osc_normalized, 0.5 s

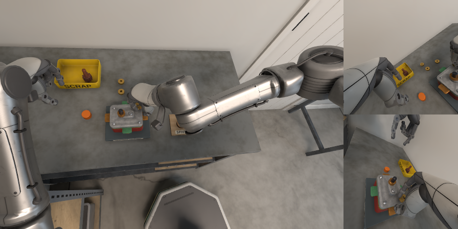R 576 150 957, -1 2 -100, 80 60 0, 9, tips 15 31 134, 21 66 134, 7 47 75, -11 44 67. L 653 366 1050, -2 -10 -99, -94 33 -1, 29, tips 13 -20 134, 16 -82 136, 7 -47 80, -11 -44 71. Base. Camera 330 206 1506, 33 -26 -91, -33 -93 15

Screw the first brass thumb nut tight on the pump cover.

[-0.108, 0.148, 0.009, 0.023, 0.014, -0.004, 0.66, 0.000, 0.000, 0.000, 0.003, -0.007, -0.003, 0.001, -0.003, 0.013, 0.000, -0.006, 0.018, 0.010, -0.007, -0.004, 0.002, 0.002, 0.000, 0.45, 0.000, 0.000, 0.000, 0.000, 0.000, 0.000, 0.000, 0.000, 0.000, 0.000, 0.000, 0.000, 0.005, -0.007, -0.008]
